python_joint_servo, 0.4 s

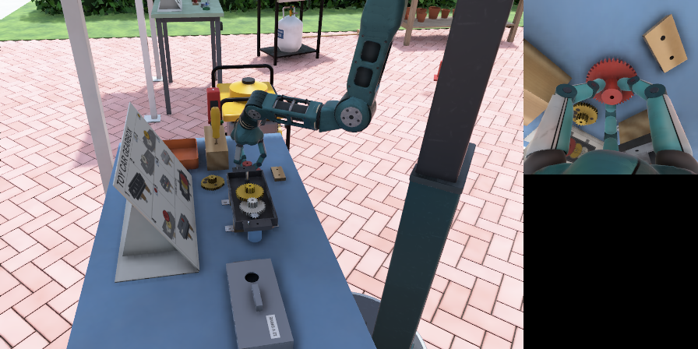R joints -6 -1 91 -27 -59 -135, 431 -5 40, 0 0 -100, -86 52 0, 24, tips 0 -18 153, 18 10 152, -19 11 152. Torso joints 832. Base. Camera -162 962 727, 41 -74 -54, -87 -50 1
arm.servo_j([-0.107, -0.017, 1.591, -0.467, -1.032, -2.360])
arm.gripper.move(0.024)
arm.move_thumb(0.000, -0.018, 0.153)
arm.move_index(0.018, 0.010, 0.152)
arm.move_middle(-0.019, 0.011, 0.152)
torso.move(0.832)
base.move(0.000, 0.000, 0.000)

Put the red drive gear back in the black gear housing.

arm.servo_j([-0.107, -0.019, 1.639, -0.455, -1.074, -2.384])
arm.gripper.move(0.009)
arm.move_thumb(0.000, -0.007, 0.148)
arm.move_index(0.004, 0.002, 0.145)
arm.move_middle(-0.006, 0.004, 0.146)
